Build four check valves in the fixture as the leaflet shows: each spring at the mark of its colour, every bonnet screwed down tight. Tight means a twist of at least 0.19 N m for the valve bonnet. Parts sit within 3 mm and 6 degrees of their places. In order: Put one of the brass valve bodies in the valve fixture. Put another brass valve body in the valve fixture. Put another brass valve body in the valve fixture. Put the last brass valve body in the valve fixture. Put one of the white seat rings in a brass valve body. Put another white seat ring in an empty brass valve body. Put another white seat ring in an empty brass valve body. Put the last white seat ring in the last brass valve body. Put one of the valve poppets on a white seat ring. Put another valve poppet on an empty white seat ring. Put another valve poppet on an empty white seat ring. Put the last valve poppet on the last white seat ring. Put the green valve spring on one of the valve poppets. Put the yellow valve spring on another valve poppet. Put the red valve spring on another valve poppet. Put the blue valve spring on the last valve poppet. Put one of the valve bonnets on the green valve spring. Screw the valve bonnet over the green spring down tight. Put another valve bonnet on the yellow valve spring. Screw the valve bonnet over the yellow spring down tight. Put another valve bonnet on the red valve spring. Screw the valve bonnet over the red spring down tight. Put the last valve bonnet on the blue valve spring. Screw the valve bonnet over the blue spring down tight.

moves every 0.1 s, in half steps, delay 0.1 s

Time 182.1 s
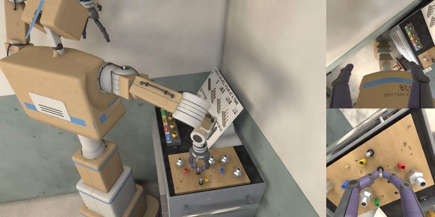C538 R526719411500600500409500542004t500490645i500510646e511605381 L407599526500600500591500458126t500575646i500426647e347536501

R497468500
R497476500
hold
hold
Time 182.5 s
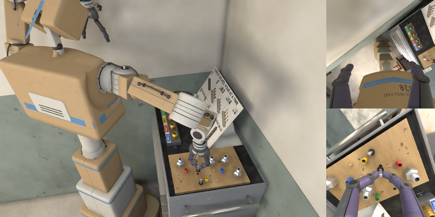C538 R526715411500600500409500542004t500490645i500510646e509603379 L407599526500600500591500458126t500575646i500426647e347536501

hold
R493480510e498504497
R487464527e494500495
R479458556
R468466578
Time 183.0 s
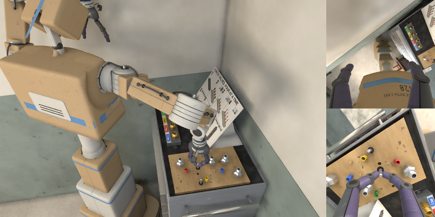C538 R526711413500600500409500542004t500490645i500510646e508603378 L407599526500600500591500458126t500575646i500426647e347536501

R464472596
R464480602
R464486602501500502500
R460488604
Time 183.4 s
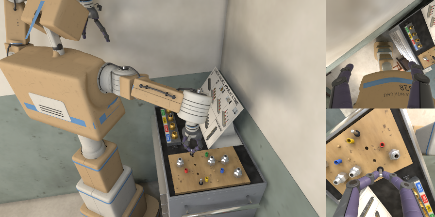C538 R520706429501600500409500542004t500490645i500510646e516605388 L407599526500600500591500458126t500575646i500426647e347537501

R461490601
R460492604
R462494606500500503500
R462496603e521512622
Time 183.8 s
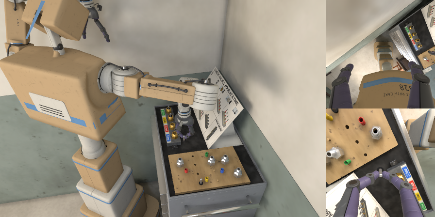C538 R512705453500600501409500542004t500490645i500510646e526610408 L407599526500600500591500458126t500575646i500426647e347537501

R462498603
R460500604
R462502593
R468502581
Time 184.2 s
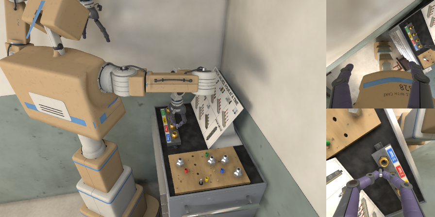C538 R504705475499600500409499542004t500490645i500510646e528613434 L407599527500600500591500458126t500575646i500426647e347537501

R475506561
R483510540
R490510520
R495508506
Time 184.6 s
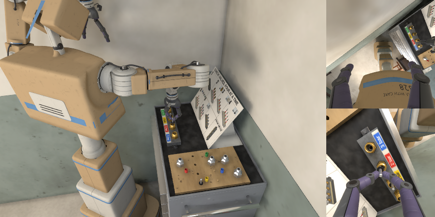C538 R499707489499600500409499542004t500490645i500510646e525615448 L407599527500600500591500458126t500575646i500426647e347536501

R497504500
hold
R496498498502500499500
hold
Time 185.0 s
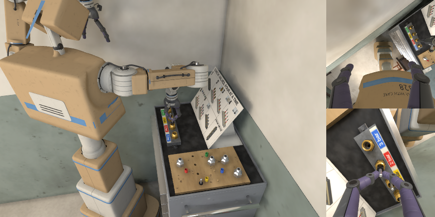C538 R499708490499600500409499542004t500490645i500510646e525616449 L407599526500600500591500458126t500575646i500426647e347536501

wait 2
R497496500
R497500500
R497508500
R498514497
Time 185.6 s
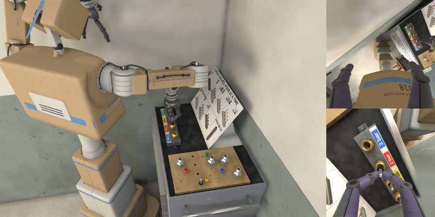C538 R499709490499600501409499542004t500490645i500510646e525616449 L407599526500600500591500458126t500575646i500426647e347536501

R498514497
R496514498501500502500
R496516498
R496514498500500500500
